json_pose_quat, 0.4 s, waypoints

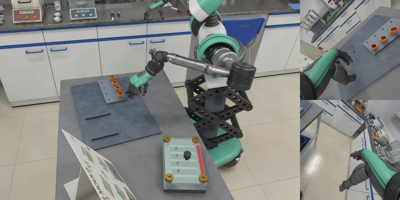R 390 -308 207, 0 0 -100, 100 0 0, 96, tips 15 -12 123, 21 106 124, 4 106 125, -13 107 122, -28 104 102. L 459 391 116, 0 0 -100, -97 -26 0, 38, tips 15 -20 124, 23 -73 125, 6 -74 125, -10 -40 66, -22 -39 60. Base. Camera 398 1368 844, 0 -79 -61, -100 -2 3
{"right": {"position": [0.390, -0.308, 0.207], "rotation": [0.001, 0.707, 0.707, 0.000], "gripper": 0.096, "thumb": [0.015, -0.012, 0.123], "index": [0.021, 0.106, 0.124], "middle": [0.004, 0.106, 0.125], "ring": [-0.013, 0.107, 0.122], "little": [-0.028, 0.104, 0.102]}, "left": {"position": [0.459, 0.391, 0.116], "rotation": [0.001, 0.794, -0.608, -0.001], "gripper": 0.038, "thumb": [0.015, -0.020, 0.124], "index": [0.023, -0.073, 0.125], "middle": [0.006, -0.074, 0.125], "ring": [-0.010, -0.040, 0.066], "little": [-0.022, -0.039, 0.060]}, "base": [0.000, 0.000, 0.000]}

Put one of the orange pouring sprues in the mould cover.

{"left": {"position": [0.516, 0.305, 0.111], "rotation": [0.001, 0.791, -0.611, -0.001], "index": [0.023, -0.074, 0.125], "little": [-0.021, -0.039, 0.060]}}
